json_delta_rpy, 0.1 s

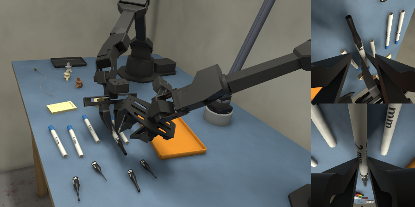R 408 -14 842, 7 50 -86, -99 13 0, 10. L 403 58 881, 23 -65 -72, 78 -33 54, 32. Camera 718 596 1288, -53 -72 -45, -84 53 12

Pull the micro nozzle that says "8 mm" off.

{"right": {"position": {"x": -3.2, "y": 0.7, "z": 4.5}, "rotation": {"roll": 0.1, "pitch": 0.2, "yaw": -3.6}, "grip": 0.01}, "left": {"position": {"x": 1.7, "y": -2.1, "z": -1.3}}}
